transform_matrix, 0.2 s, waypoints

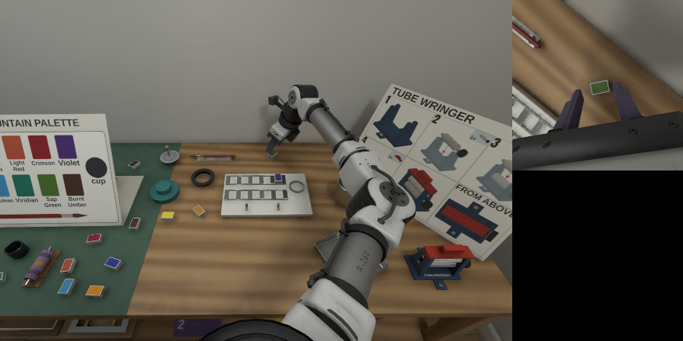R 923 -62 55, 23 29 -93, 78 -62 0, 46. Base. Head 0 45. Camera 251 0 602, 71 0 -71, 0 -100 0
matrix: 0.577 0.783 0.231 0.923 0.728 -0.622 0.287 -0.062 0.369 0.002 -0.930 0.055; gripper: 0.046
base: 0.000 0.000 0.000
head: 0.000 0.784

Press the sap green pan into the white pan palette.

matrix: 0.576 0.783 0.235 0.923 0.729 -0.622 0.286 -0.062 0.370 0.006 -0.929 0.054
